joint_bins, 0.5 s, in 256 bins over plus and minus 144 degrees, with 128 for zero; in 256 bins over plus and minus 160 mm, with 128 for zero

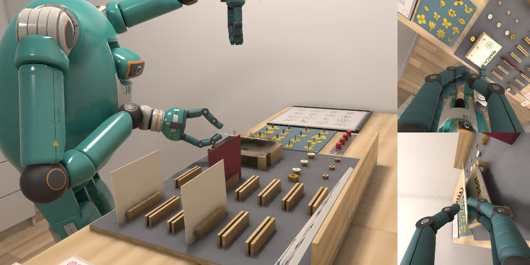R joints 5 30 -48 136 132 66 48, 392 -127 99, 97 3 -24, -22 -24 -95, 12, tips 0 -15 145, 12 14 147, -12 14 147. L joints 113 31 -66 74 -77 104 -21, 468 -18 336, 0 0 -100, -1 -100 0, 0, tips 0 5 145, 12 -3 146, -12 -3 146. Torso joints 478. Base. Camera 312 -1148 375, 3 96 -26, 100 -4 -5

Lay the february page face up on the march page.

127 128 127 130 128 129 126 29 128 127 128 128 129 128 128 129 128 128 128 128 128 128 128 128 0 128 128 128 128 128 128 128 128 128 128 128 128 128
